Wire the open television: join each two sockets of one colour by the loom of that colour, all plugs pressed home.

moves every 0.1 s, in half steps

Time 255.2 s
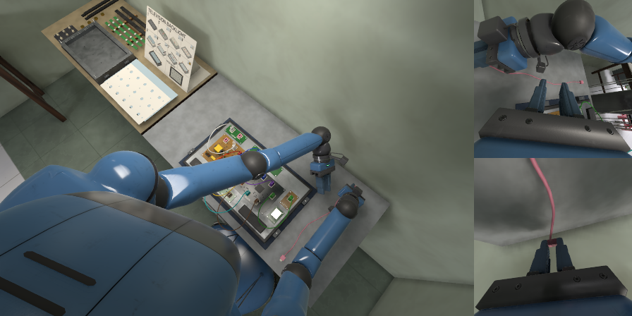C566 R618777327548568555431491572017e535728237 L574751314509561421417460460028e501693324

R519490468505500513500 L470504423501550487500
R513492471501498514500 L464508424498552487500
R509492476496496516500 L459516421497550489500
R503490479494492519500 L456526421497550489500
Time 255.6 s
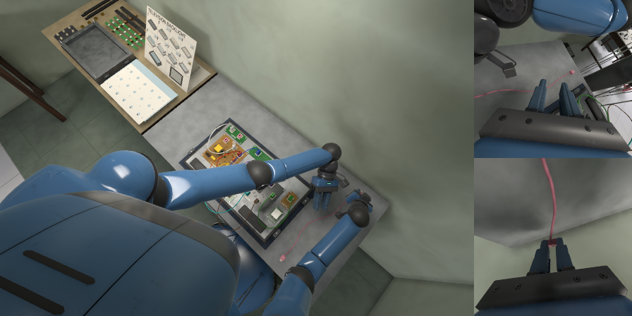C566 R621775320540572556431483571017e537727235 L567753297484561422405469495028e505694315

R499488480492490520500 L453540418497550486500
R499488480489490520500 L449548417497548483500
R502488480488490522500 L443554420497546483500
R506488479487488520500 L440556423494544483500
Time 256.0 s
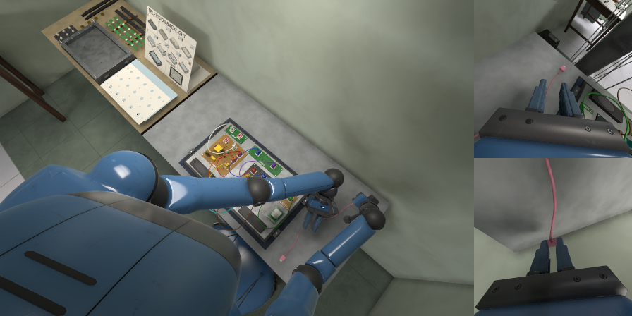C566 R621773316524581553429477567017e544725236 L555764280464562430407481531028e503702303

R513490477488488519500 L438558426494544483500
R519492474487490518500 L435556432495542482500
R522492471488490516500 L440546439495538485500
R522492471489492515500 L448536447497532486500
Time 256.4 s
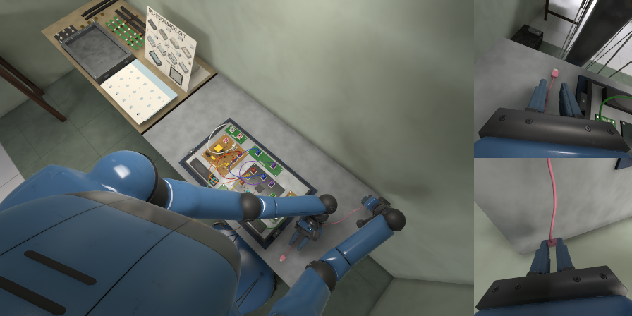C566 R625771310508588547427473563017e553719239 L542776264451565442420494560028e495712292

R519494477492494512500 L462524459497524489500
R512494484495496506500 L471516473497518492500
R505496491497498503500 L485508486
hold
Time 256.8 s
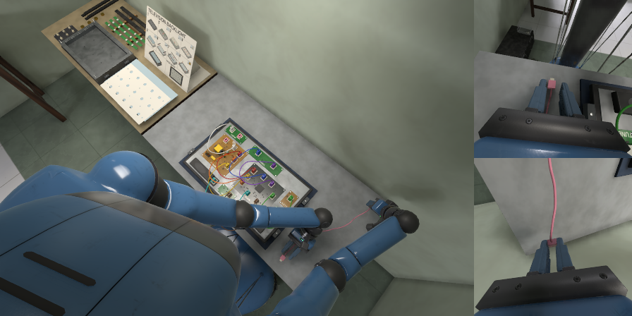C566 R628770306501590543427471562017e559716240 L535780258448567447429500571028e490716288

R500500500 L500498500
hold
hold
hold
L490506490500496500500
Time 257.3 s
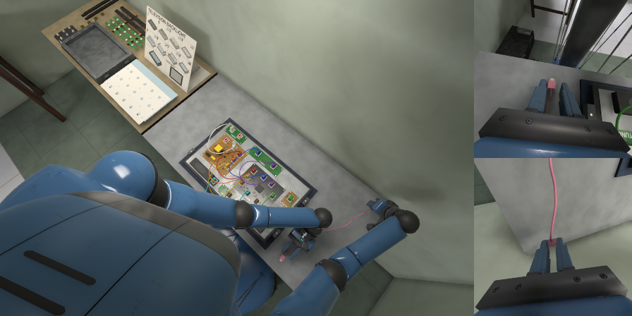C566 R628770306501590543427471562017e559716240 L535780258448567447429500570028e490716288

L482514481500492500500
L482526484
L491530492500498500500
L497528497
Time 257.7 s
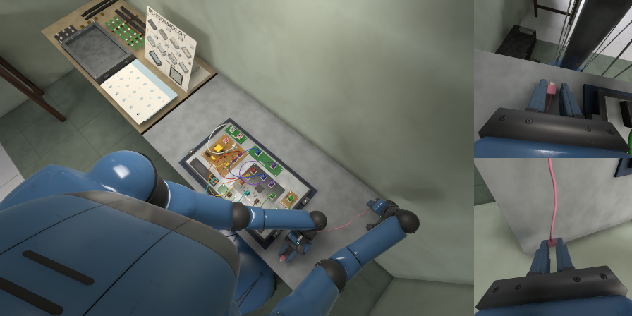C566 R628770306501590543427471562017e559716240 L532784255450567445427500568028e486718287

L500520500
L500512500
L500506500
L500502500
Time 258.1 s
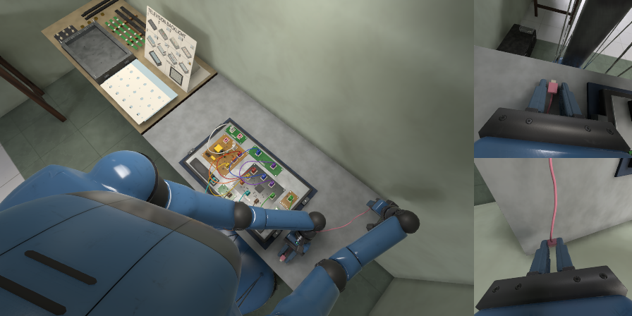C566 R628770306501590543427471562017e559716240 L532787255450567445426500568028e488717287

hold
hold
L500502500500498500472
hold
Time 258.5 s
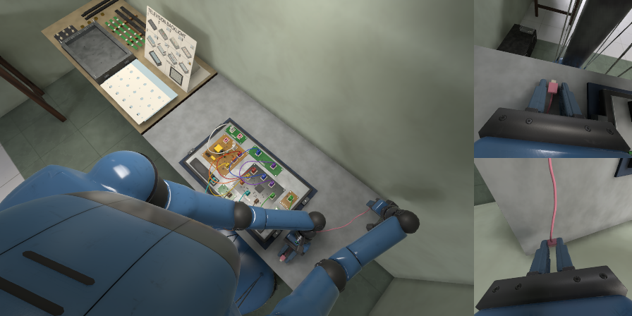C566 R628770306501590543427471562017e559716240 L532787255450567445426500567028e488717287

hold
hold
hold
hold
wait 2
